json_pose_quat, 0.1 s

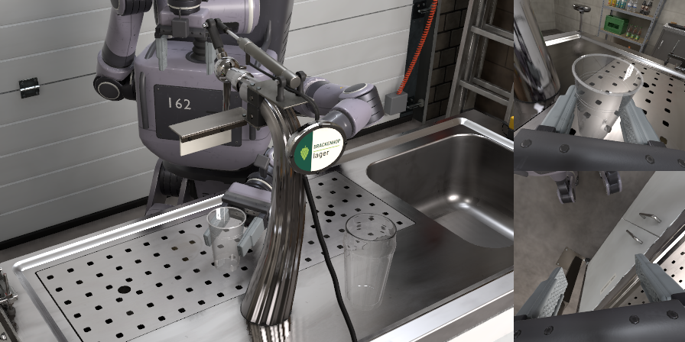R 340 32 222, 0 0 -100, 0 100 0, 94. L 729 210 56, 93 -27 -26, -28 -96 0, 57. Camera 1829 471 841, -85 -16 -49, -19 98 1
{"right": {"position": [0.340, 0.032, 0.222], "rotation": [0.000, 0.000, -1.000, 0.000], "gripper": 0.094}, "left": {"position": [0.729, 0.210, 0.056], "rotation": [0.086, 0.786, -0.114, 0.602], "gripper": 0.057}}

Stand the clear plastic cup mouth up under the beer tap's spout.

{"left": {"position": [0.729, 0.209, 0.056], "rotation": [0.085, 0.786, -0.115, 0.602], "gripper": 0.082}}
